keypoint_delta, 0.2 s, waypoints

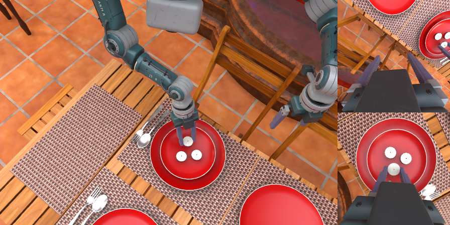R 64 860 299, 13 93 -35, -94 0 -35, 34. L 344 695 291, 0 100 0, -100 0 -10, 80. Camera 1636, 0 91 42, 100 0 0

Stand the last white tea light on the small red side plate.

R499507500491500497509500503
